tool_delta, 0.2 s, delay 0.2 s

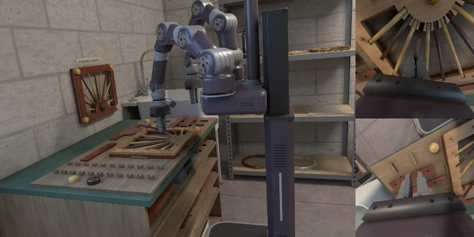R 67 279 1599, 0 100 -1, -56 -1 -83, 17. L -114 369 1397, 0 100 0, -76 0 -65, 8. Base. Camera 435, -2 22 97, 99 10 0

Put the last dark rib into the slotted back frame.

R500500500 L509500505500500500492 B500500500
